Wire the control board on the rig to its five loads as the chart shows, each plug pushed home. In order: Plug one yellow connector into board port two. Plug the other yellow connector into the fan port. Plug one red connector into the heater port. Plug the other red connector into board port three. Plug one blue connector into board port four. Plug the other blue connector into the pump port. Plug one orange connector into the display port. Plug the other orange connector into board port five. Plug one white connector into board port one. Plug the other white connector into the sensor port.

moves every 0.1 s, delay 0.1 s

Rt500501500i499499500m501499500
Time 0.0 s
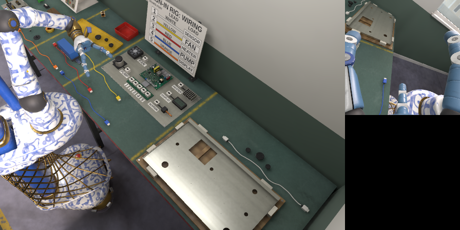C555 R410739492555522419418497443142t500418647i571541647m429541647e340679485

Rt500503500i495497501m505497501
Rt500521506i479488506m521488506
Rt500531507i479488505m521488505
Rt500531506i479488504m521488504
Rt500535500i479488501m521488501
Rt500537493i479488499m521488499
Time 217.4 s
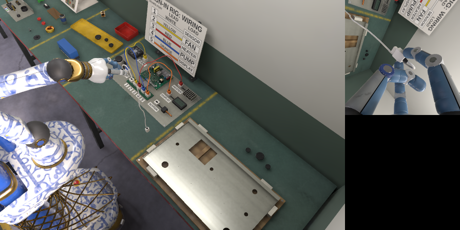C555 R451701444561559553543419541023t500529603i515501647m485500647e337677385

hold
hold
hold
R499509502
R499520504
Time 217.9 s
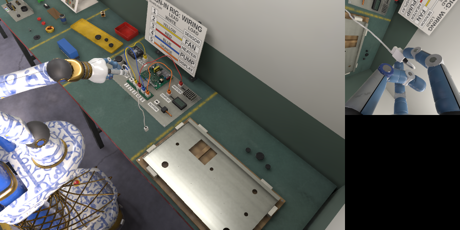C555 R451701444561559553543419541023t500529602i515501647m485500647e337677385

R498535508
R497547510
R496553512
R495554514
R494551519
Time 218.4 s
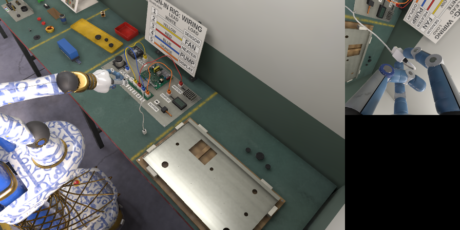C555 R450720449561559554543419541023t500529603i515501647m485500647e337677383

R492548525
R490543532
R489538538
R487533542
R486529545
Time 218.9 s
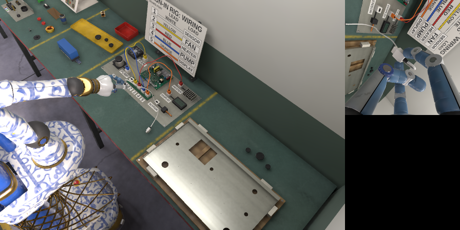C555 R445746465561559553543419541023t500529603i515501647m485500647e347674386

R485527547
R485527547
R484528546
R481528545
R478529543
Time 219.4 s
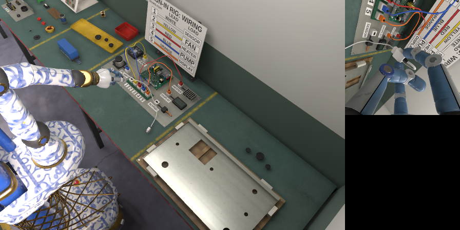C555 R438762488561559553543420541023t500529603i515501647m485500647e359671405

R476529542501500500500
R475530540
R474532538
R473533536
R475534535
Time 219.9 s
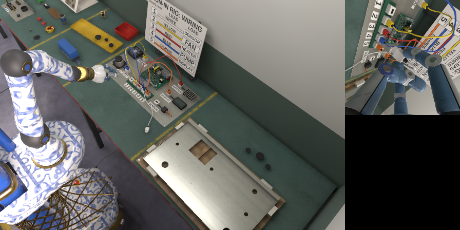C555 R425778509561559553543419540023t500529603i515501647m485500647e369675428

R483537533
R495540530500500500500
R517537519
R536531510
R545522511
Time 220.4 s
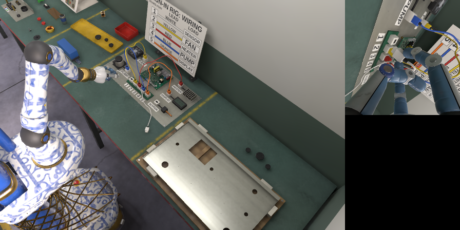C555 R424798523562559552543419540023t500529603i515501647m485500647e377687452

R543515517
R533508516
R521503511
R510500506
hold
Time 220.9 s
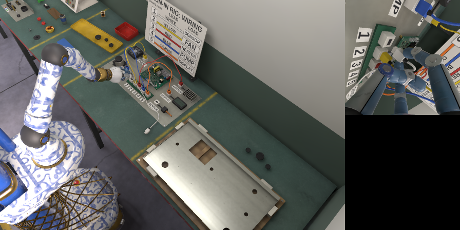C555 R439804530561559552543419540023t500529603i515501647m485500647e387696459

hold
R501499499
hold
R500500500
R497504500500499500500
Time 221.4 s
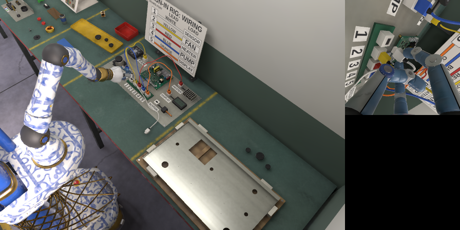C555 R440804531561559553543419540023t500529603i515501647m485500647e388696459

R495507500501498500500
R497509500
R499508500
R500507500
R500505500
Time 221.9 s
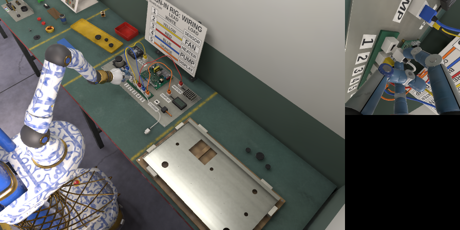C555 R439807531560559554543419540023t500529603i515501647m485500647e389698460

hold
hold
hold
R499503501496500497500
R498504502492500495500
